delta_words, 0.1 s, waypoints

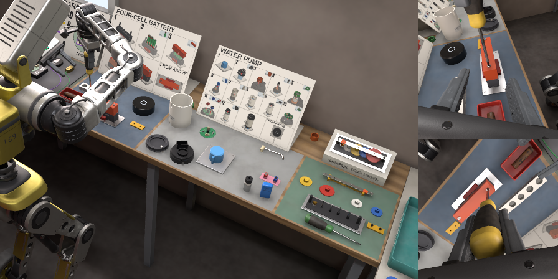R -336 1141 1655, 0 100 0, -51 0 86, 29. L -432 1215 1702, 79 42 -44, -59 37 -72, 50. Base. Camera 1381, 7 67 74, 99 -11 0

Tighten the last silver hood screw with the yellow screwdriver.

R down 3 near 1 cw 43 close 29 L right 0 tipleft 1 B500500500
